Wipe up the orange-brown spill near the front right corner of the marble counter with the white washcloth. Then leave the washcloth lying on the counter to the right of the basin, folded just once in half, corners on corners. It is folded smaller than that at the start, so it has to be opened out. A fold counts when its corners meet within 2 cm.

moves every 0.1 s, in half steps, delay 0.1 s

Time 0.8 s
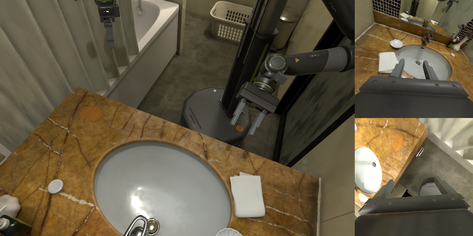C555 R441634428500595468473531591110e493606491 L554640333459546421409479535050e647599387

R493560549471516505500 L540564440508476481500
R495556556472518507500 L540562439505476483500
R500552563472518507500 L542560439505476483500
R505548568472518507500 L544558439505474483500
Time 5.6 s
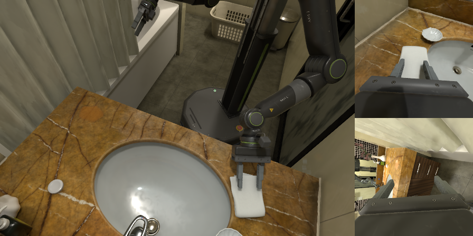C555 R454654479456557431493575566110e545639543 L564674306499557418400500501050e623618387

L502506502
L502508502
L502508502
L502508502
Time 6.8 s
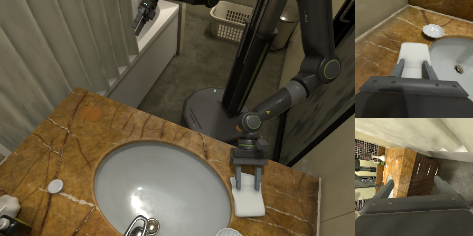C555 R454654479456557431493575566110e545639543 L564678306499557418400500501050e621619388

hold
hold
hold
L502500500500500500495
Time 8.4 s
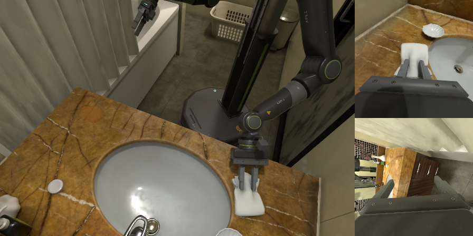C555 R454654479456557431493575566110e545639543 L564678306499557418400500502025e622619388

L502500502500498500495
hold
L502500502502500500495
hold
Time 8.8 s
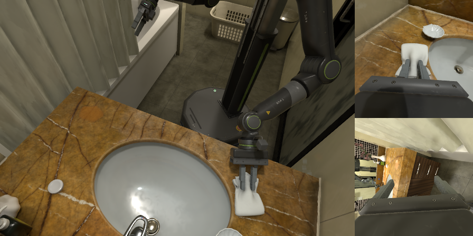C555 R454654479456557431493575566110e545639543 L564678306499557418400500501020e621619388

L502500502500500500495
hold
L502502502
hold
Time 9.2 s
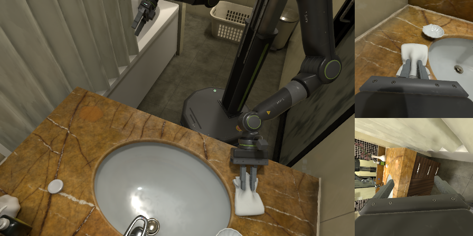C555 R454654479456557431493575566110e545639543 L564678306499557418400500501019e621619388

L502500502502500500495
hold
L502502500500500500505
hold
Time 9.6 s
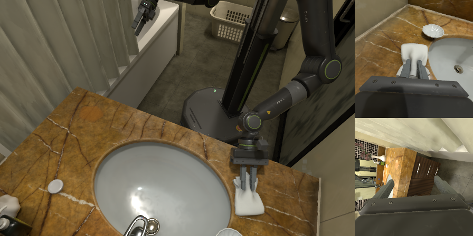C555 R454654479456557431493575566110e545639543 L564678306499557418400500501018e621619388

hold
L502472500
L498444500
L475428503500502500505
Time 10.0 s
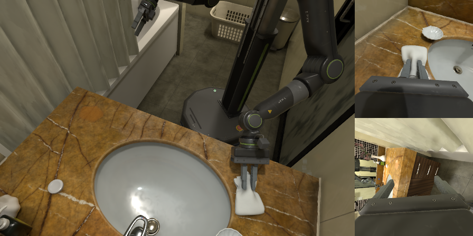C555 R454654479456557431493575566110e545639543 L564673305499557418400500501017e624617386

L449424511500504502500
L422434516500506502500
L407450519498508500500
L401458520498508502500
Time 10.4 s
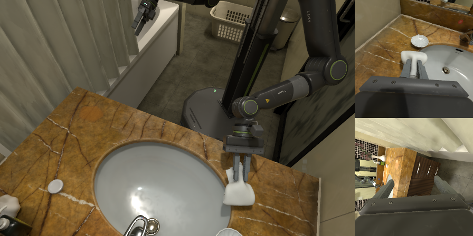C555 R454654479456557431493575566110e545639544 L548659308495557418400500506017e617617383

L402458520500508502500
L404458520500508502500
L404456520500510502500
L404454522500510502500
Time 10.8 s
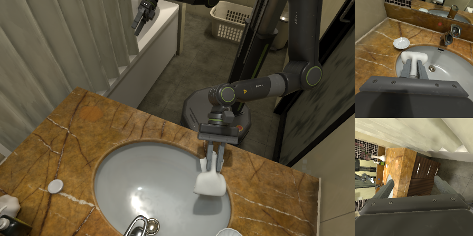C555 R454654479456557431493575566110e545639543 L527650312489557418401498512017e601623383

L406452525500510502500
L406452525500510502500
L406452525500508502500
L408450525500508502500
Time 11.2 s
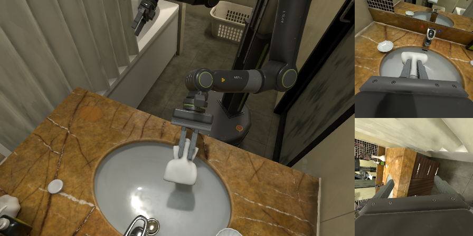C555 R454654479456557431493575566110e545639543 L506640317483557419402497519017e583625384

L409448527500510502505
L411446528500510500500
L411446530500510500500
L412446532500510502500
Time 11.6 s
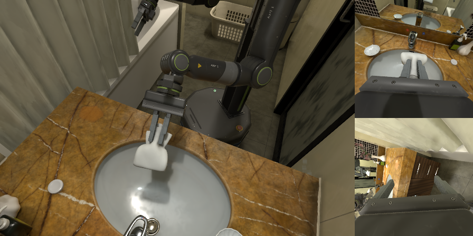C555 R454654479456557431493575566110e545639543 L485629323478557421403497525017e563623387

L414446532500510502500
L414442532500510500500
L414442532500510500500
L416442535500510500500
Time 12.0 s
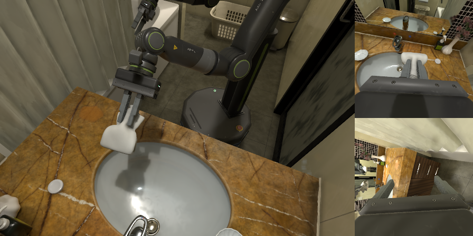C555 R454654479456557431493575566110e545639543 L466617329472557423405497532016e545617390

L418442537500512500500
L419440539500512500500
L419438539500510500500
L421438542500510500500
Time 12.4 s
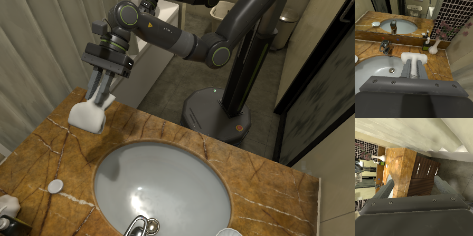C555 R454654479456557431493575566110e545639543 L447605337466557425408497539016e529607394

L423436542500512500500
L425436543500512500500
L426436545500512500500
L430434548500512500505
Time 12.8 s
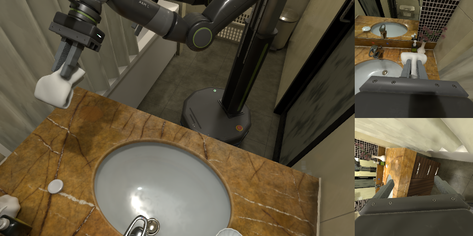C555 R454654479456557431494575566110e545639543 L430591346461558428412498547016e515593399

L432434548500514500500
L433432550498514500500
L437434551498512500500
L446440547500512500500
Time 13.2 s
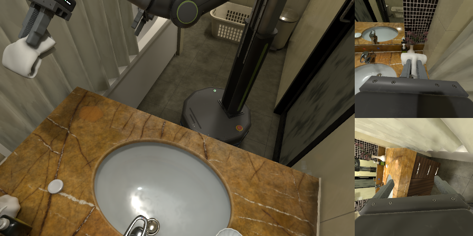C555 R454654479456557431494575566110e545639543 L414577357455557431416499554016e505577405

L460452537500510500500
L482472521
L499490506
L504498499
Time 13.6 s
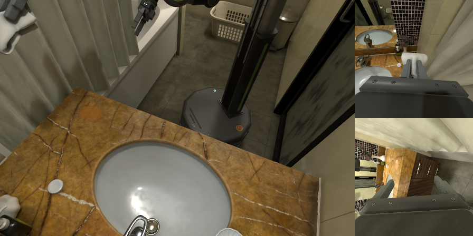C555 R454654479456557431494575566110e545639543 L408571362452557433418499558016e501569408

hold
hold
hold
hold
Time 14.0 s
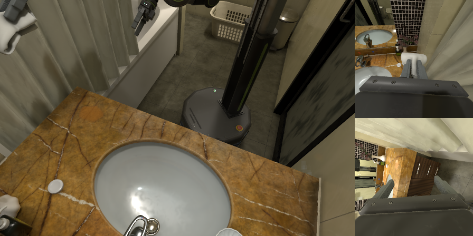C555 R454654479456557431494575566110e545639543 L408571362452557433418499558016e501569408

R502500500 L504500501
R502506500e494508499 L504506501e498500500
R502514500e494516499 L504514501e498510500
R502522500e494524499 L504522501e498516500
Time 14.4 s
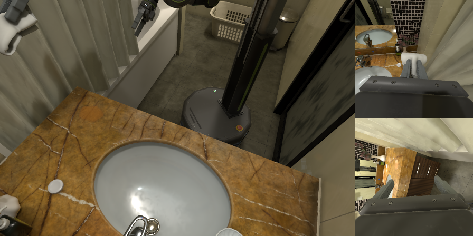C555 R454656479456557431493575566110e545640543 L409573362452557433418499558016e502571408

R502528500e494530499 L504526501e498522500
R502534500e494538499 L504534501e498530500
R502538500e494542499 L504540501e498534500
R502544500e496542499 L504544501e500538500
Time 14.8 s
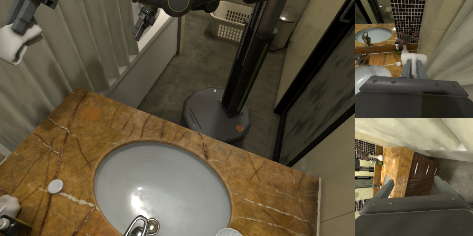C555 R454664479456557431494575566110e545648544 L409580362452557433418499558016e502578408

R502548500e496540499 L504548501e500540500
R502546500e496540497 L504546501e500538500
R502540500e494540497 L504538501e498534500
R502538500e494540499 L504536501e498532500
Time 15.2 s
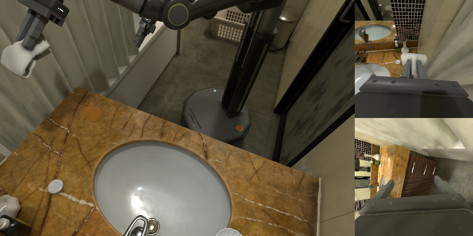C555 R454674479456557431494575566110e546657544 L409591362452557433418499558016e502588408

R502538500e494540499 L504536501e498532500
R502540500e494540499 L504538501e498534500
R502538500e494540499 L504538501e498534500
R502534500e494540499 L504536501e498532500
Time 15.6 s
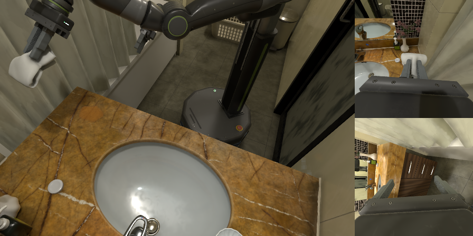C555 R454683479456557431494575566110e546666544 L409600362452557433418499558016e502597408

R502536500e494540499 L504538501e498534500
R502538500e494540499 L504536501e498532500
R502538500e494540499 L504536501e498532500
R502536500e494540499 L504536501e498532500
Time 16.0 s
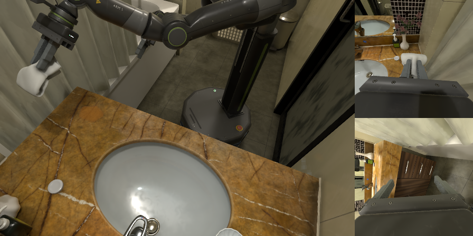C555 R454691479456557431493575566110e546674544 L409608362452557433418499558016e502606408

R502540500e496540497 L504540501e498534500
R502540498e496540497 L504540499e498534500
R502538498e496540497 L502538500e498534500
R502538500e494540499 L504536501e498532500
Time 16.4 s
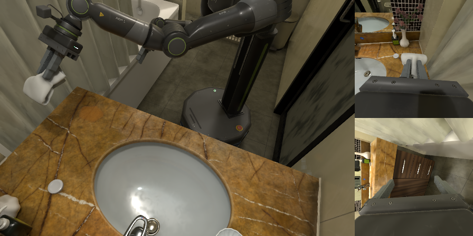C555 R454700479456557431493575566110e546683543 L409617362452557433418499558016e502615408

R502536500e494540501 L504534501e498532500
R502536500e494540499 L504536501e498534500
R502540500e494540499 L504540501e498534500
R502538500e494540499 L504538501e498534500
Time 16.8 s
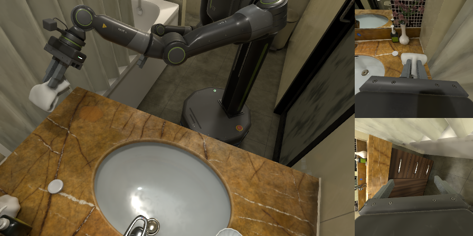C555 R454709479456557431493575566110e546692543 L409626362452557433418499558016e502623408

R502536500e494540499 L502536500e498532500
R502538500e494540499 L502536500e498534500
R500540500e496540499 L504540501e498536500
R502538500e494540499 L504538501e498534500
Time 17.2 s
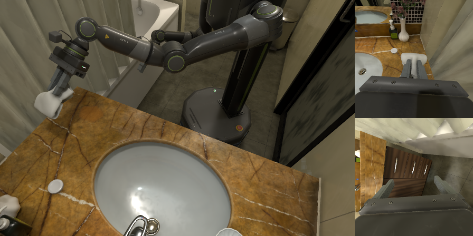C555 R454718479456557431494575566110e546701543 L409635362452557433418499558016e502632408

R502536500e494540499 L504536501e498534500
R502540500e496540499 L504538501e498536500
R502538500e496540499 L504538501e498534500
R502538500e496540499 L502538500e498534500
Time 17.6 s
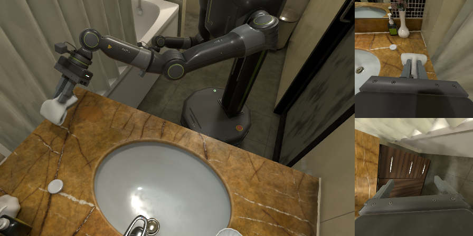C555 R454727479456557431493575566110e546709543 L409643362452557433418499558016e502641408

R502538500e494540499 L502536500e498534500
R500538500e494540499 L504536501e498534500
R500538500e494540499 L504538501e498534500
R502538500e496540499 L502538500e498536500
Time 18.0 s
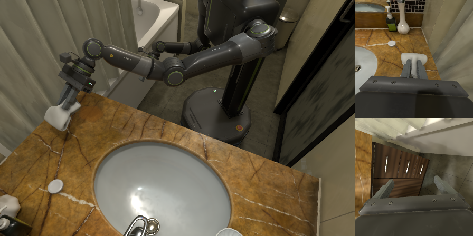C555 R454735479456557431493575566110e545718543 L409652362452557433418499558016e502649408

R502534500e496542499 L502534500e498534500
R502528500e494542499 L504528501e496530499
R502520500e494532499 L504522501e498522500
R500514500e494520499 L502512500e498512500
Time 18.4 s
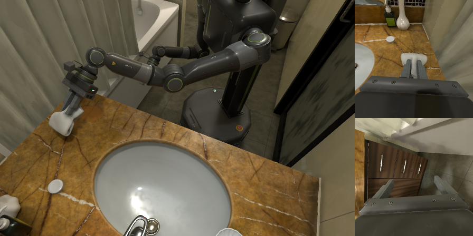C555 R454742479456557431493575566110e545727543 L409659362452557433418499558016e501657408

L504504501
R502502500 L504502501
hold
hold
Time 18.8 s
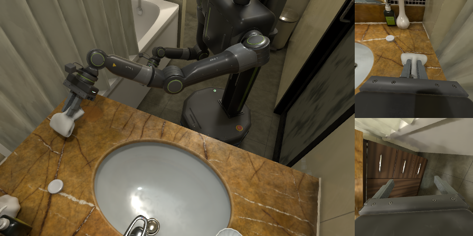C555 R454743479456557431493575566110e545728543 L409660362452557433418499558016e501658408

hold
hold
L512520510
L524540523500502500500
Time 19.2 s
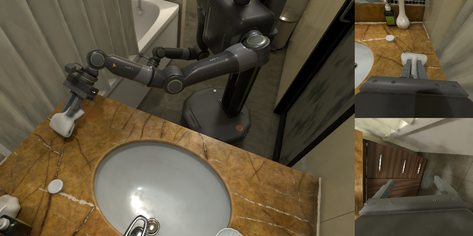C555 R454743479456557431493575566110e545728543 L410661363452557433418499558016e502660408

L529552528498502498500
L529552528
L524548525
L514542523
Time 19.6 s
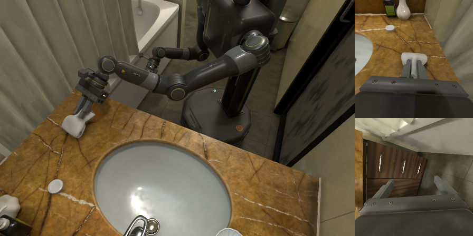C555 R454743479456557431494575566110e545728543 L415673369452557434419500559016e506674412

L500532522
L485524524500502500500
L468510527
L455504532
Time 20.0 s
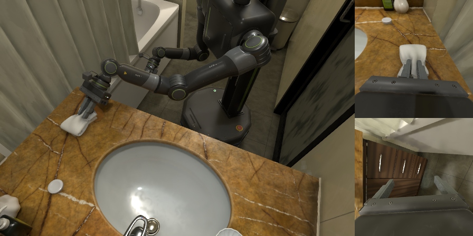C555 R454743479456557431493575566110e545728543 L412678374452557433419501559016e506674416

L449502533500502502500
L452502529
L471502523
L497500516
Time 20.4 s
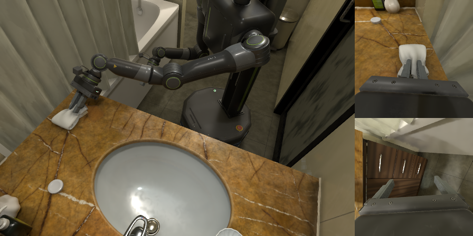C555 R454743479456557431494575566110e545728543 L402678380451556433419501559016e500663420

L529502499502500500500
L555502488502496498500
L569502481
L571502481500494498500
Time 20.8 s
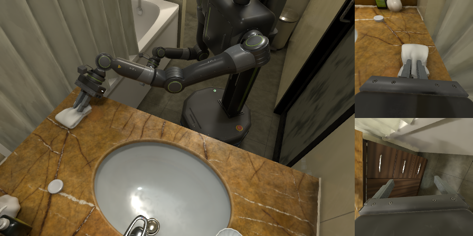C555 R454743479456557431494575566110e545728544 L411678380452557433419500558016e505674420

L571502479502494498500
L571502481503494496500
L571502479503494496500
L567502480501494496500
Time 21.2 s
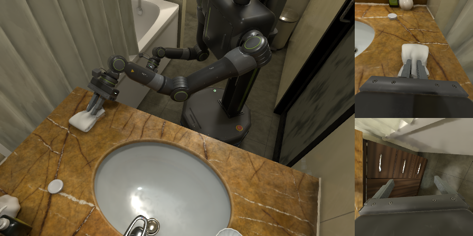C555 R454743479456557431493575566110e545728543 L425678376455558433417500556016e511685418

L549502491500494498500
L524502503500494498500
L492502519
L464502530500498500505
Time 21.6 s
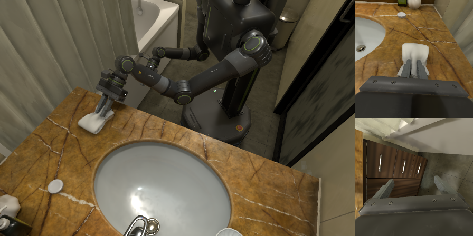C555 R454743479456557431493575566110e545728543 L429678377458559431415501553016e512687420

L450500535500498500500
L448500537500498500500
L448500537
L448502537500500502500
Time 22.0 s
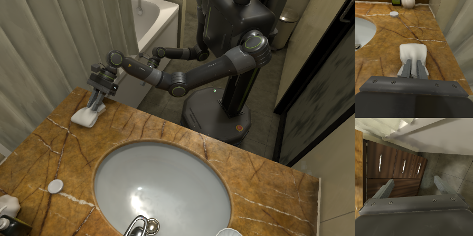C555 R454743479456557431494575566110e545728543 L418678384459558430414501551015e506678424

L448500537
L450500535500498502500
L466500530502496502500
L486500522502496500500
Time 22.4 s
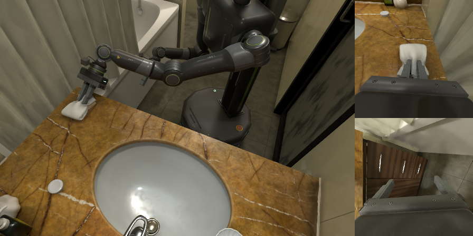C555 R454743479456557431494575566110e545728543 L407678392460557428413501549015e500665429

L517502507502496500500
L544500496502494500500
L557502489502490498500
L560502487502490498500
